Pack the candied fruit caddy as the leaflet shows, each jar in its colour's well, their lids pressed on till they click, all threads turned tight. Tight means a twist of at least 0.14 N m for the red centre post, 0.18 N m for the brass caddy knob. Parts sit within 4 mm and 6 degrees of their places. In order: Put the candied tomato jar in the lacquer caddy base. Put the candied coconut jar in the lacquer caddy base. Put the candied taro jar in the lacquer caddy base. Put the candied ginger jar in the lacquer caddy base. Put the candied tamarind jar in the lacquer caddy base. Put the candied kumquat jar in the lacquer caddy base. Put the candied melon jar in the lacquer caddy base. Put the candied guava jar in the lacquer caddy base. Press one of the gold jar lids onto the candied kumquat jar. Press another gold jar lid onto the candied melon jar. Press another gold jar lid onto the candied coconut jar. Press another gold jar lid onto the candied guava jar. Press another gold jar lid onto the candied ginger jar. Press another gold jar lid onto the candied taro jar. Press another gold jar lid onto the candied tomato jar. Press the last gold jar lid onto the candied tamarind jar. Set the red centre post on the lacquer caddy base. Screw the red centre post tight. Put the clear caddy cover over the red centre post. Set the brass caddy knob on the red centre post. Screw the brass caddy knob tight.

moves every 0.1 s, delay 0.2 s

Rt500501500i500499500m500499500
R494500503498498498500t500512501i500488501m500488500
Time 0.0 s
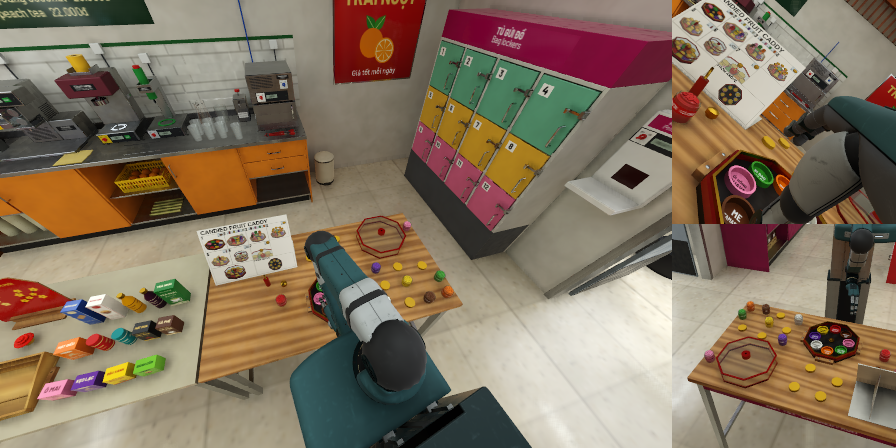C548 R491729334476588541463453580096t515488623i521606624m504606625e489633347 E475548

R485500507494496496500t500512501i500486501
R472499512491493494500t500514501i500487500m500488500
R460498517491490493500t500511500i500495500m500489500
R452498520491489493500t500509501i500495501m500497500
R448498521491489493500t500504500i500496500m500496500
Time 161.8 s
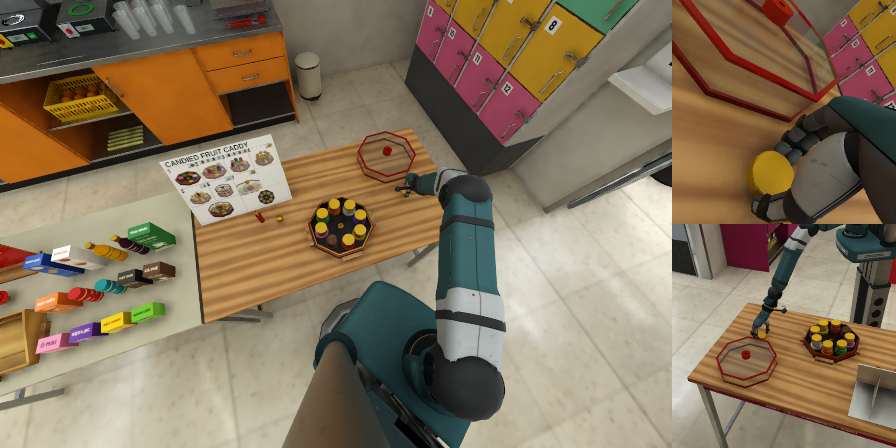C566 R584724395500600500521500598043t515517624i521575625m504575625e571602312 E540566

R500488500
R499478499500500500500
R495464496m501491498
R489455491500499500500
R478456484500497500500
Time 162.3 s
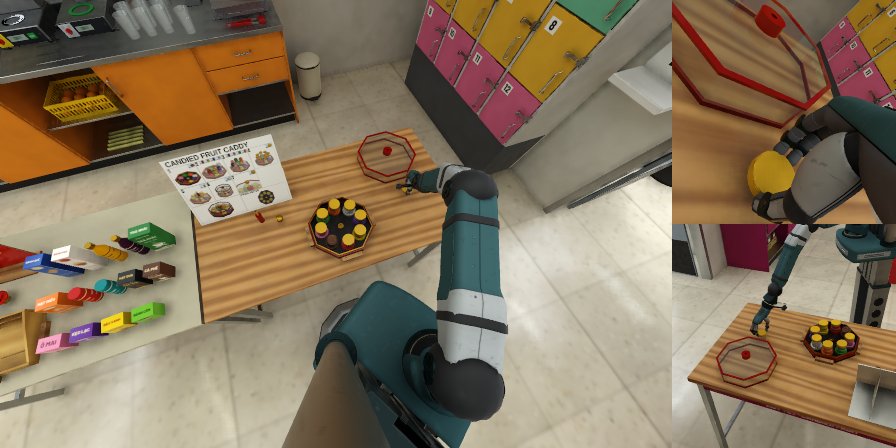C566 R584717394500600500521500598042t515517624i521574625m504574625e571598311 E540566

R468465476499495500500
R460479470499494500500
R456491468499493500500
R454497466499492500500
R453500466499492500500
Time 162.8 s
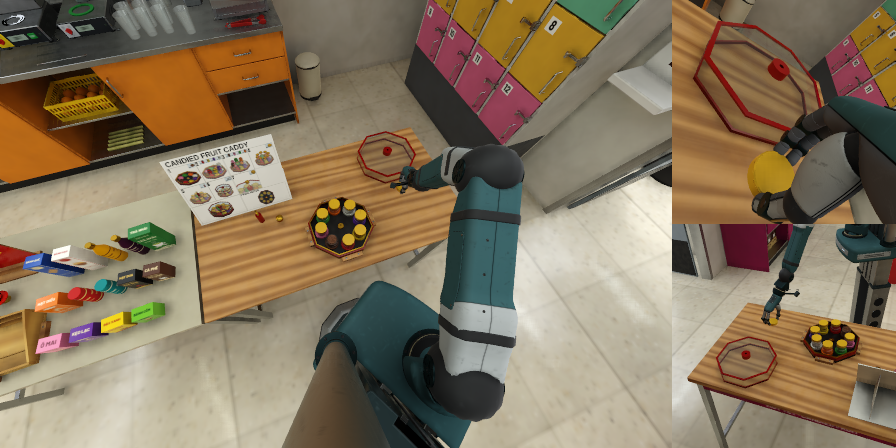C566 R569700383500600501513499599042t515517624i521574625m504574625e564575306 E540566

R453500466499491500500
R453501466500491500500
R452500466500491500500
R452500466499490500500
R453500466499489500500
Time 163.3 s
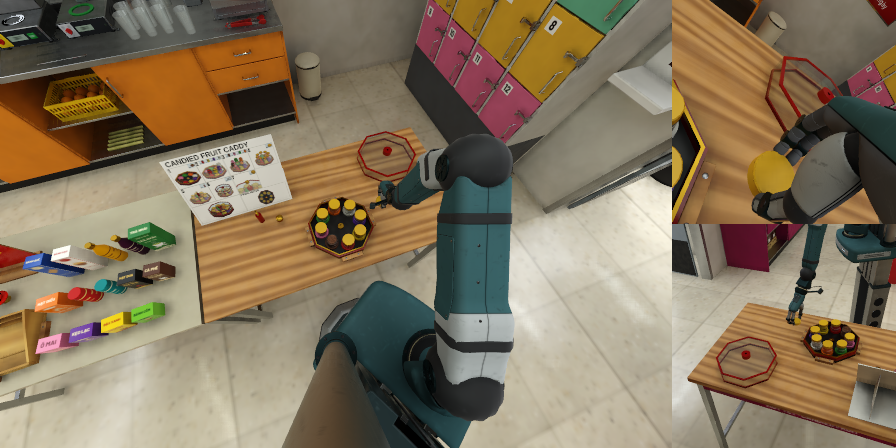C566 R546699365500600501497499600042t515517624i521574625m504574625e552566303 E540566

R453501465499489500500
R452500466500489501500
R452500466500488501500
R453500465500488500500
R453501465499487500500
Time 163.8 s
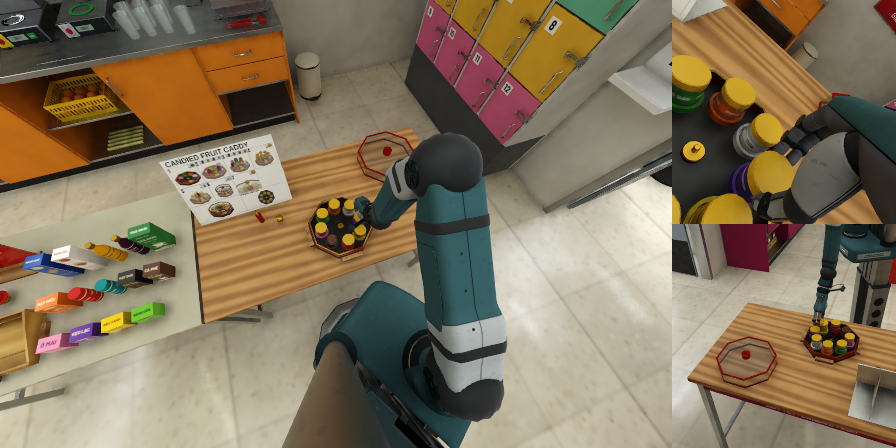C566 R522699347500600501477499597042t515517624i521574625m504574625e538561299 E540566

R453503466499487500500
R456506469500488501500
R468511477500491501500
R480513486
R490510493499498500500
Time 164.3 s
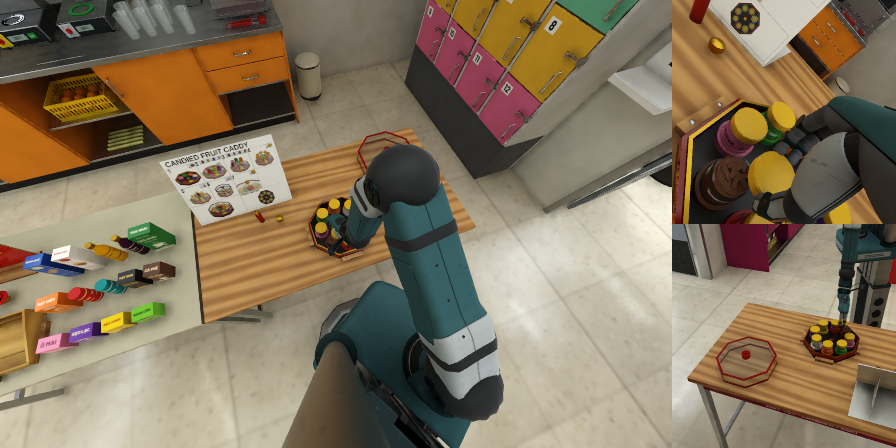C566 R499701330500600501456499590042t515517624i521573625m504574625e523561293 E540566

R496503498500499500500
R499500499
hold
R500501500
R499505500
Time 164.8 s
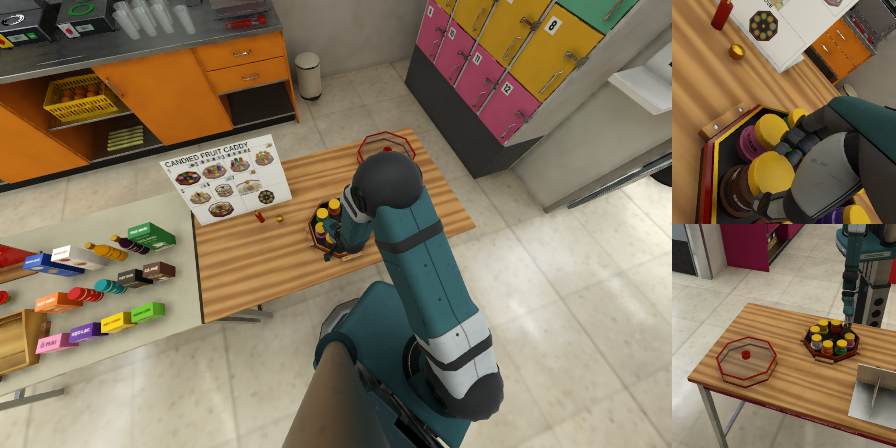C566 R496704327500600500453500588042t515517624i521573625m504574625e519564293 E540566

R499508500
R499509500
R500509500
R500509500
R500509500
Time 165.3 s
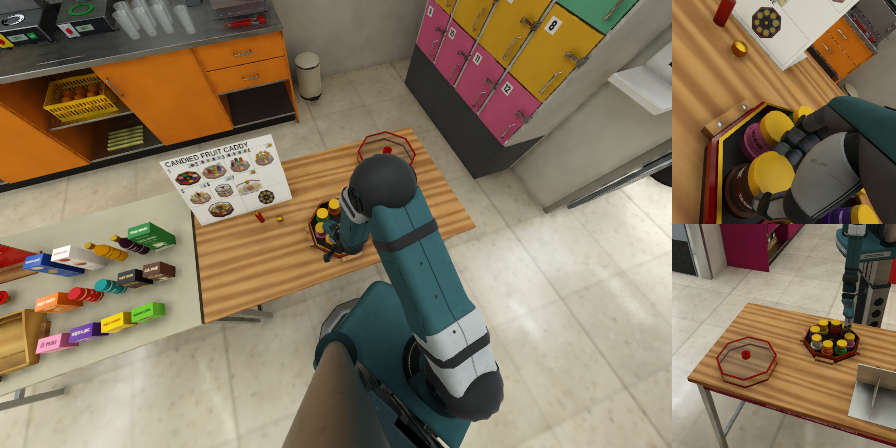C566 R495708327500600500453500588042t515517624i521574625m504574625e518567294 E540566

R500508500
R501509500
R500509500
hold
hold
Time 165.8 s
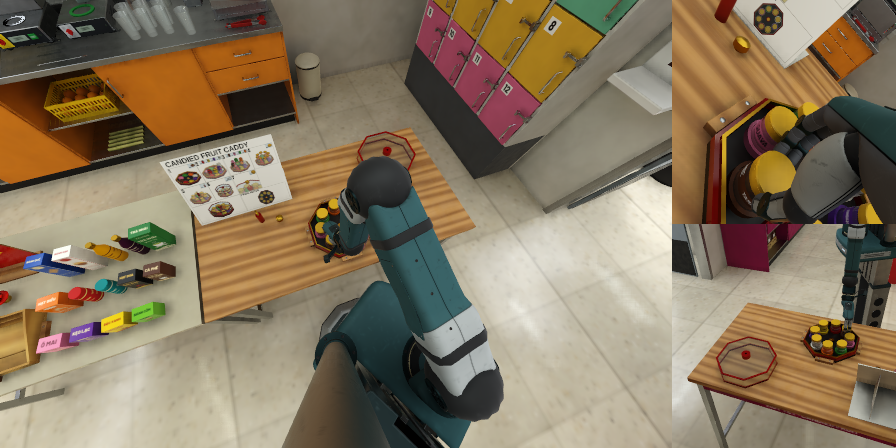C566 R495710328500600501453499588041t516517624i521573625m504573624e517570296 E540566

hold
R501504500t501514498i500492499m500496500
R501501500t500499500i500499500m500499500
R500500500t500498500i500502500m500502500
R500498499t500496500i500504500m500504500
R501492499t500495500i500508500m500508500
R500485500t499496500
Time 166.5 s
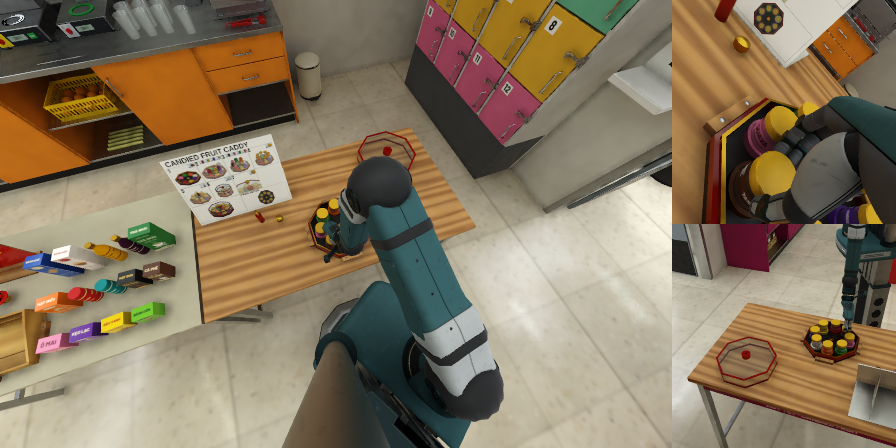C566 R495710327500600500453500588045t516514624i522574625m504574625e517570296 E540566

R500478500t499499500
R500473500
R500476499t500501500
R500482500t500501500
R500491500
